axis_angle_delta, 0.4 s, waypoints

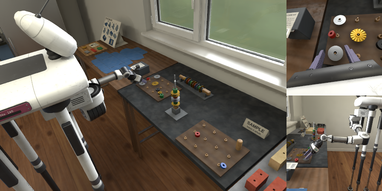R 712 443 50, 65 26 -71, 37 -93 0, 64. Base. Camera 167 -838 902, 31 75 -58, 88 -47 -13

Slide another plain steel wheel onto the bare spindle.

position: 0.2 0.0 -2.0
base: 0.0 0.0 0.0
